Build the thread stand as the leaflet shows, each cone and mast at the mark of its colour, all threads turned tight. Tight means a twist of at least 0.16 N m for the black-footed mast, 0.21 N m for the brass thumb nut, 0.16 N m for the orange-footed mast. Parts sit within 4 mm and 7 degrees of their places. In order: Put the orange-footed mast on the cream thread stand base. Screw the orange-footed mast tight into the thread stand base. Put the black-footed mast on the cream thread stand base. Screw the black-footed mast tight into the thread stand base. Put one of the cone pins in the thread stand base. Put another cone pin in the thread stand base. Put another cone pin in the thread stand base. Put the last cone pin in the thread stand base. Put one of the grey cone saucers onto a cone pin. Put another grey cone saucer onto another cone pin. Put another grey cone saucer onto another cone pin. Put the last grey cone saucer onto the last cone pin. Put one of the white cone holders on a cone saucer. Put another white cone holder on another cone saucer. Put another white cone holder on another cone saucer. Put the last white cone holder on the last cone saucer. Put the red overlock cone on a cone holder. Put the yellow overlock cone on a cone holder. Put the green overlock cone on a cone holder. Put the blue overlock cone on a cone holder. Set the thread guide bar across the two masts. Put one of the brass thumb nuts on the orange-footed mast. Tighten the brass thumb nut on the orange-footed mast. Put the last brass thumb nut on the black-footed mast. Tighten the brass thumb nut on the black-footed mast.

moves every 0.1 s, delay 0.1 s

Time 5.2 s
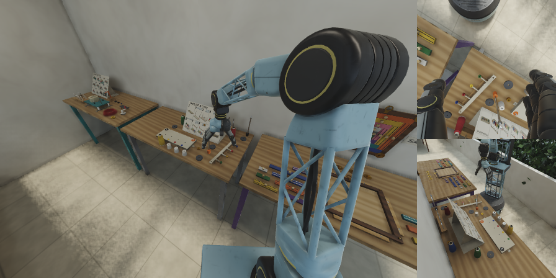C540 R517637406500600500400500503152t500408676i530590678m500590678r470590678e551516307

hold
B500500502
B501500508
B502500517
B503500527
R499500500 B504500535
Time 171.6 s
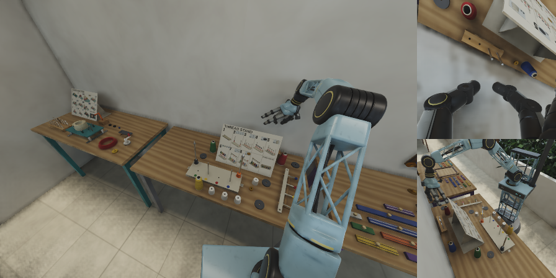C540 R630640463488596526401490492023t500476676i530624657m500522678r470625657e599548340

R498538500500497500500
R498537499500496500500
R497536497500495500500
R496535496500494500500
R496525497500495500500
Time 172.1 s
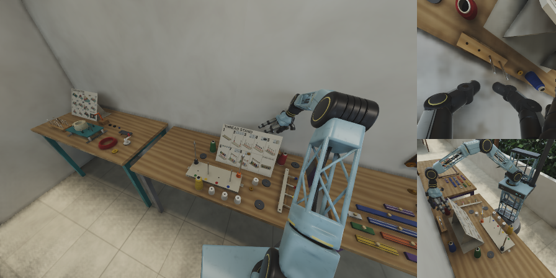C540 R629659463486596525402490486023t500476676i530624657m500522678r470625657e602553343

R497516498500497500500
R498507499
hold
hold
R499506499500498500500
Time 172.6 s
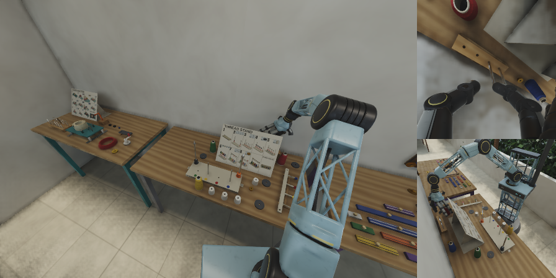C540 R628667462485596524402490480023t500476676i530624657m500522678r470625657e604555344

R497514498500497500500
R495519499500497500500
R493520500500497500500
R492520503500498499500
R492520505
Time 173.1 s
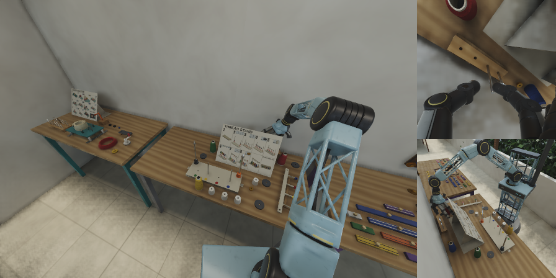C540 R626674461484596523403490476023t500476676i530624657m500522678r470625657e605558345

R491519507500501499500
R492519507500502498500t500501500m500499500
R494522506t500502499m500496499r500499501
R496524504500501499500t500511496i500495504m500484494r500495504
R499522501t500502500i500501500m500498500r500500501e498509508
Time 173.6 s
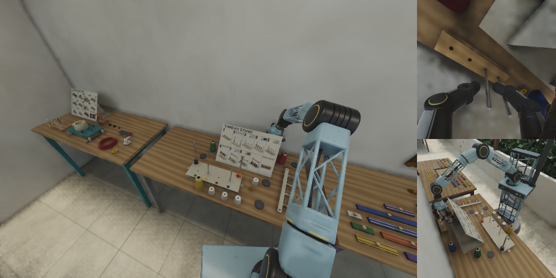C540 R622685465486596523403492477021t500476676i530624657m500521678r470625657e603563350

R500515500t500506498i500498502m500492497r500498502
R500506500t500497502i500502498m500507503r500503498
Ri500501499
hold
hold
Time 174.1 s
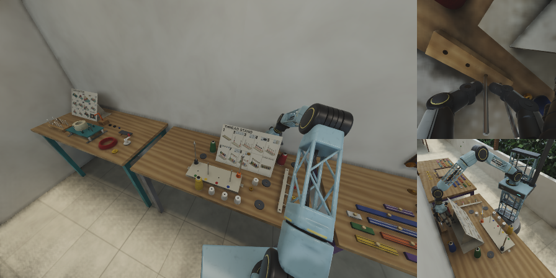C540 R621693465487596523403492478013t500480675i530624658m500516677r470624657e603567353

R500500501
R500500503
hold
R500500501
hold
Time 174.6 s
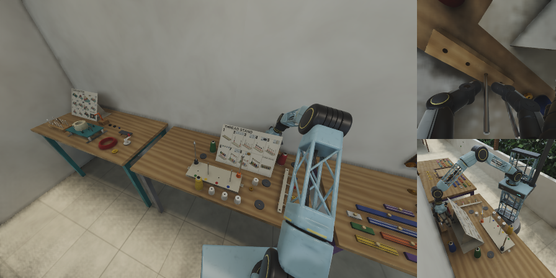C540 R621692466487596523403492478017t500479676i530625657m500519678r470625657e603567353

hold
Rt500503500m500497500
Rt500505500m500496500
Rm500496500
Rt500505500m500496500
Rt500505500m500496500
Rt500505500m500496500
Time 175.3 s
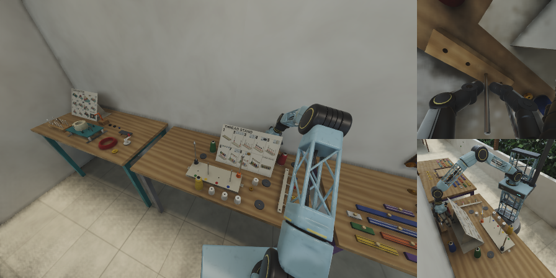C540 R621693466487596523403492478008t500484676i530625657m500515678r470625657e603568353

Rt500501500m500499500
Rt500505498i500497503m500491496r500498502
R500500501t500510495i500493506m500482492r500494505
Rt500514493i500493506m500477489r500492507
Ri500492506r500492506
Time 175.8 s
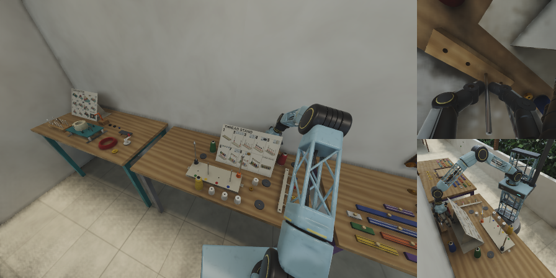C540 R621693466487596523403492478002t500486676i530622659m500512678r470623659e603568354

Rt500514494i500492506r500492506
Ri500492506r500492506
Ri500492505r500492505
Ri500492505r500492505
Ri500492505r500493504
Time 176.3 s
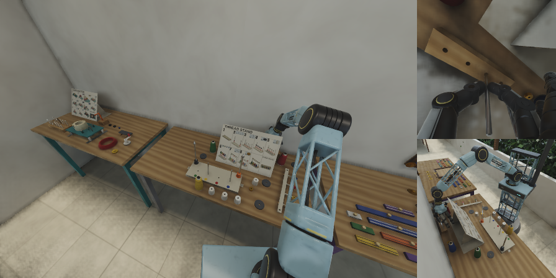C540 R621693466487596523403492478001t500487675i530610668m500512677r470610668e602568354

Ri500492505r500493504
R500495499i500492504r500493504
R500487499
R501480499
R502477498i500497501r500498501
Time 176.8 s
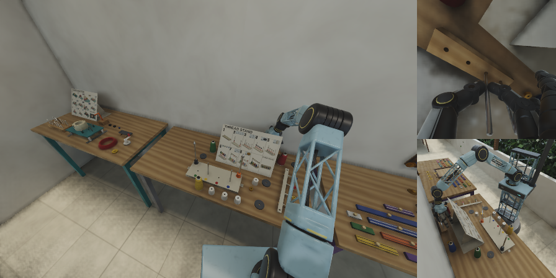C540 R621690466487596523403492478001t500487675i530598675m500512677r470600674e602566353

R505477495500499501500
R507478492500498502500
R509480492
R508480494500499501500
R508478495501501501500
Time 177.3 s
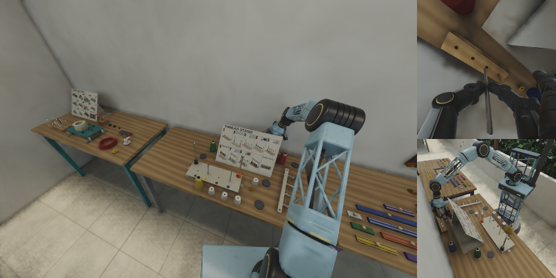C540 R624677463485596523403491476001t500487675i530595676m500512677r470598675e604559347

R509475497501503501500
R508471499500505501500
R507467501500507500500
R506463502500507500500
R504461502500507500500
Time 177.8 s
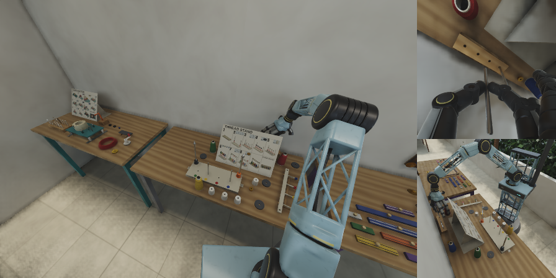C540 R629662462486596525402490484001t500487675i530595676m500512677r470598675e603553342

R503462501500505500500
R501462500500503500500e489488494
R501461499500502500500
R500460499500502500500
R500461498
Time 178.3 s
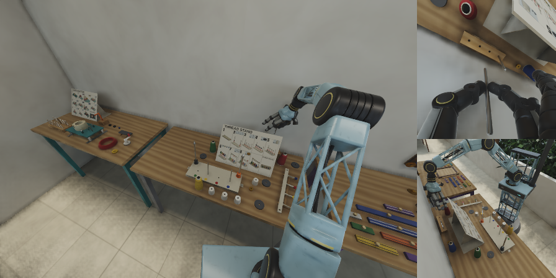C540 R630643463488596527401490491001t500487675i530595676m500512677r470598675e599547339

R500460499
R499457499
R499451499
R496453497
R489465493
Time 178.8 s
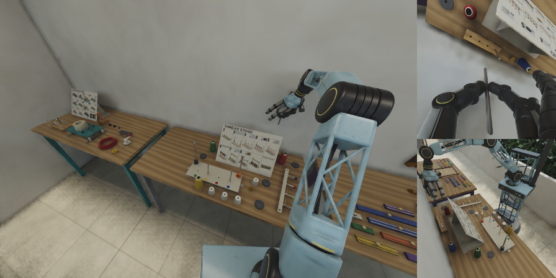C540 R630617462488596527401490492001t500487675i530595676m500512677r470598675e596542335

R478484488
R467500481
R458513475
R454520472
R453523471499498500500
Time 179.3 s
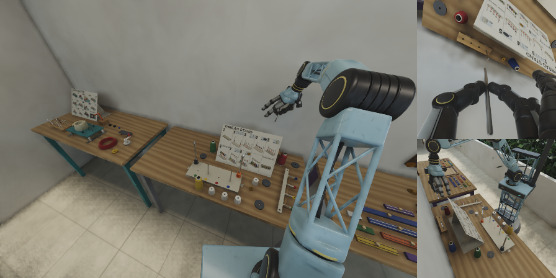C540 R616613454488596527401490492001t500487675i530595676m500512677r470598675e589532326

R452523471499495500500
R451524472499491500500
R452524472499489500500
R452523472499488500500
R452523471499488500500
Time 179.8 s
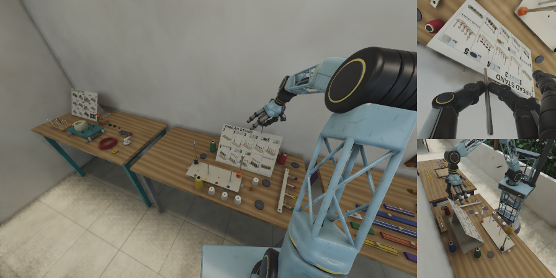C540 R588628437485596525403491479001t500487675i530595676m500512677r470598675e577520312

R452523471499488500500
R452524472499488500500
R452524472499488500500
R452523472500489500500
R452523472500489500500
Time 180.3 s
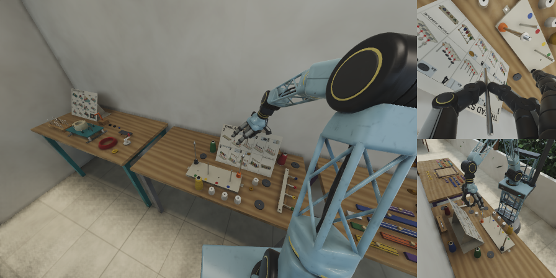C540 R564639423482596521409491460001t500487675i530595676m500512677r470598675e573517307

R452524472499488500500e487497496
R452524472499488500500
R452524472500488500500
R455527473500488500500
R458533475499487500500
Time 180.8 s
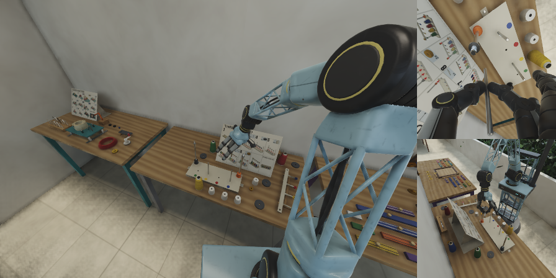C540 R538652408479596516420492441001t500487675i530595676m500512677r470598675e566515305

R462540478499487500500
R470546483500487500500
R479548488500487500500
R488544493500489501500
R495534497500493501500
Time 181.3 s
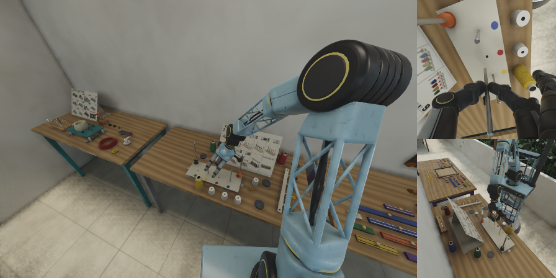C540 R520675397476597510436492423001t500487675i530595676m500512677r470598675e565521318

R499522499500496500500
R499511499500497500500
R500504500
hold
hold
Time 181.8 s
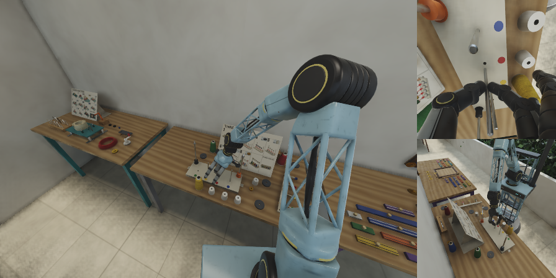C540 R518686396475596508443492418001t500487675i530595676m500512677r470598675e568527327

hold
R503500498
R505501496
R505502496
R504502497
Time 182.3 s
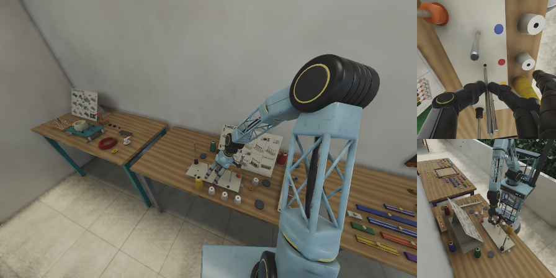C540 R520686395475596508443492418001t500487675i530595676m500512677r470598675e568527326

R502504498
R501506499
R500507500
R500506500
hold
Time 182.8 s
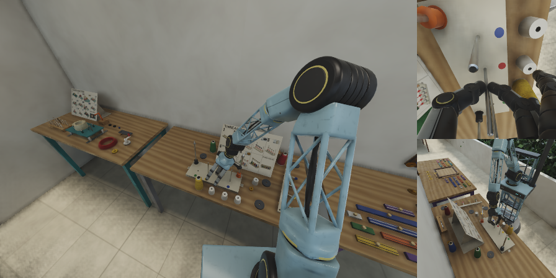C540 R520689394475596508443492418001t500487675i530595676m500512677r470598675e569528328

R500501500
hold
hold
R502502499
R503505498
R503507498
